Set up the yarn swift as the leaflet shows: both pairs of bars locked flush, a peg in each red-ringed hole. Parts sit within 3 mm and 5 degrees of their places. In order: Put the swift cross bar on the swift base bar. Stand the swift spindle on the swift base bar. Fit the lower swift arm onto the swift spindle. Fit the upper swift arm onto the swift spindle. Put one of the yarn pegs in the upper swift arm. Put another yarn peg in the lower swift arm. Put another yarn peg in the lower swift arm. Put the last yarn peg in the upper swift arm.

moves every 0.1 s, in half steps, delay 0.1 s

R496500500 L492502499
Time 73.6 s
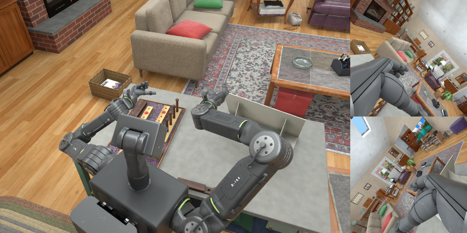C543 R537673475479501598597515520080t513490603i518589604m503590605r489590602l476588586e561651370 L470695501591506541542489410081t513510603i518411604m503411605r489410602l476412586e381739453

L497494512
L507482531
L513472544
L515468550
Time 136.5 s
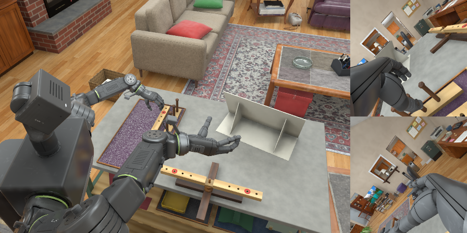C543 R532644385567501574573515434080t513490603i518589604m503590605r489590602l476588586e462624300 L470751531531594489411533531051t513493605i517429606m504429605r490429602l477427592e383713492

hold
hold
hold
hold
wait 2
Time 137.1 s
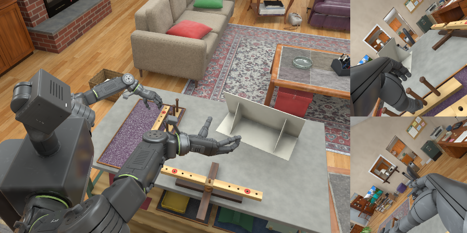C543 R532645385567501574573515434080t513490603i518589604m503590605r489590602l476588586e462623300 L469751532531595490410533530051t513493605i517429606m504429605r490429602l477427592e383712493

L499498494
hold
hold
L498500496
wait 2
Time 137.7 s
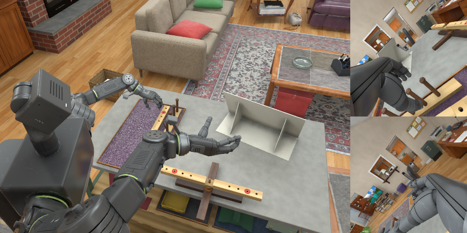C543 R533645385567501574573515434080t513490603i518589604m503590605r489590602l476588586e462623300 L470751531531595490410533530051t513493605i517429606m504429605r490429602l477427592e382712492

L498484498502500500500
L496474496504500498500
L496480496510500499500
L497506494516500500500
L499542494518500504500
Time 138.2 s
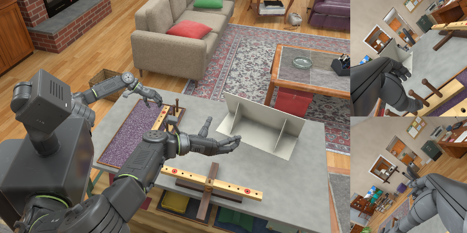C543 R533645385567501574573515434080t513490603i518589604m503590605r489590602l476588586e462623300 L469748531531595492410532531051t513493605i517429606m504429605r490429602l477427592e381711492

L499576494515500510500
L500600496510498517500
L502612498504498521500e541510511
L500612498497498524500e556508518
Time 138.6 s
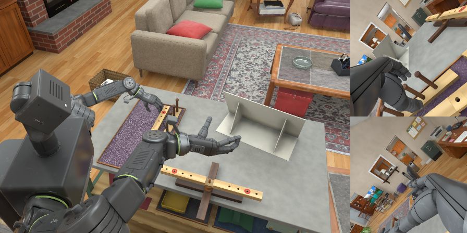C543 R532645385567501574573515434080t513490603i518589604m503590605r489590602l476588586e462623300 L470761531525597501408523533051t513493605i517429606m504429605r490429602l477427592e383714492

L500604498491500523500
L498582498492500517500
L498558498495500511500
L496530496
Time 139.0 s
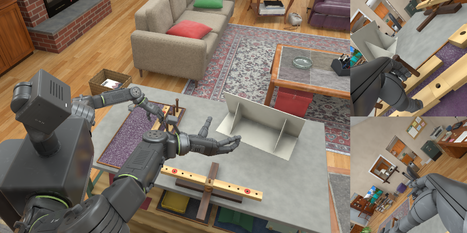C543 R533645385567501574573515434080t513490603i518589604m503590605r489590602l476588586e462623300 L470777531513599497406514532051t513493605i517429606m504429605r490429602l477427592e390716493

L496512496
hold
hold
hold
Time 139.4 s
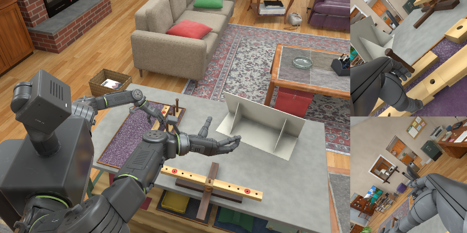C543 R532644385567501574573515434080t513490603i518589604m503590605r489590602l476588586e462623300 L470781531511599496406512532051t513493605i517429606m504429605r490429602l477427592e393717493

L496510498498500498500
L496522498
L496532498500502498500
L496532496t500497500i500502500m500503500r500503500l500503500
L496528496t500495500i500505500m500505500r500505500l500505500
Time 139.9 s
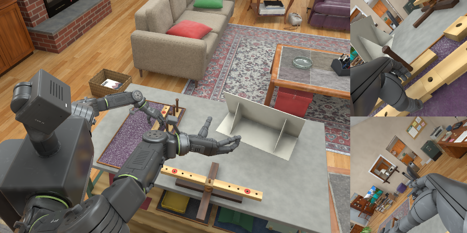C543 R533645385567501574573515434080t513490603i518589604m503590605r489590602l476588586e462623300 L470785532512599495406513532051t513492605i517429606m504429605r490429602l477428592e395720492

L496522496500500500500t500495500m500505500r500505500
Lt500498500i500501500m500501500l500502500
L496506496t501490498i500505499m500503499
Lt500498500i500502500m500501500
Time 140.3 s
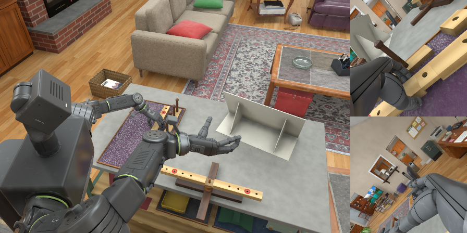C543 R533645385567501574573515434080t513490603i518589604m503590605r489590602l476588586e462623300 L469789531512599495406513532042t513488605i517434606m504434605r490434602l477432592e397721491

Lt500491499i500506500m500504500r500507500l500506500
Lt501485497i500509499m500505499l500507500
Lt502476493i500514497m500508498r500506500l500506500
Lr500504499
